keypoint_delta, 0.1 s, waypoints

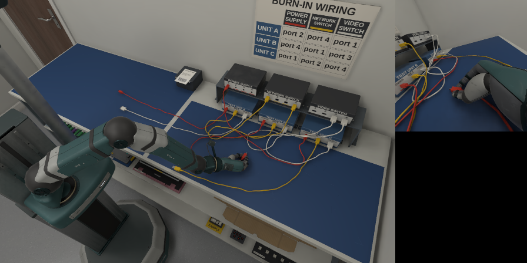R 113 948 584, 51 51 69, 80 0 -60, 1, tips 16 34 124, 16 56 126, 7 43 71. Base. Camera 1819, -8 78 62, 100 10 0

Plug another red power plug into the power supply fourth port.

R500500500504500497496500503t500518493i503482492m500500498 B500500500
